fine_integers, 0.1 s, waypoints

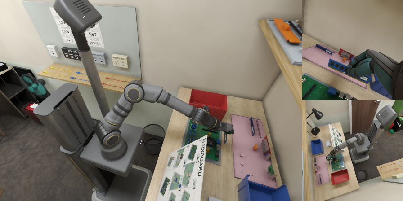R 621 216 156, 26 34 -90, 96 -10 25, 0, tips 12 35 104, 19 45 105, 5 45 105. Base. Camera 418 -345 839, -25 68 -69, 95 32 -3
62060,21640,15593,-21788,-20644,-6702,0,1187,3545,10382,1921,4475,10483,523,4534,10466,0,0,0

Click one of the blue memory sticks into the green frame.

61969,21723,15498,-21770,-20697,-6845,6,1985,7451,7581,1511,2360,9279,338,2443,9072,-1407,-2760,0
